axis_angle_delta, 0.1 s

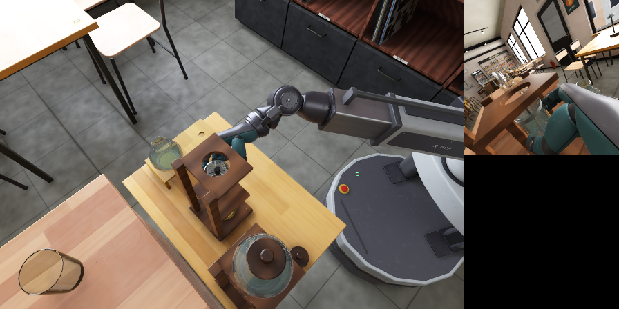R 789 -98 219, 45 80 -38, 87 -50 -1, 49, tips 15 13 122, 23 77 123, 6 77 123, -8 29 64, -17 31 56. Base. Camera 817 157 789, -11 -46 -88, -96 27 -2

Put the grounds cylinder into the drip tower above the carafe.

position: 0.0 -0.1 -0.3; gripper: 3.4; thumb: 0.1 2.1 -0.4; index: -0.1 -1.2 -0.1; middle: 0.0 -1.3 -0.3; ring: 0.0 0.0 -0.1; little: 0.1 0.0 0.1
base: 0.0 0.0 0.0
